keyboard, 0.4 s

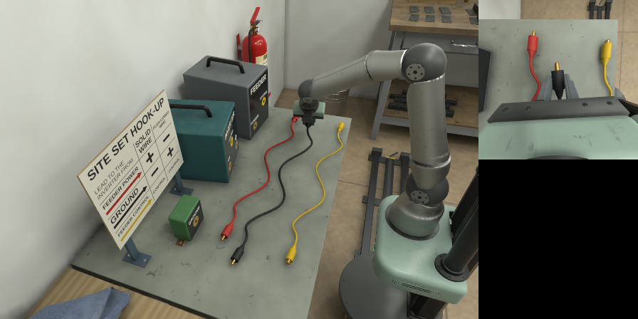R 217 787 1069, 12 89 44, 97 0 -25, 23. Base. Camera 857, -5 67 74, 100 7 0

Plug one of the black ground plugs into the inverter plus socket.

> a48 r12 s28 q23 x10
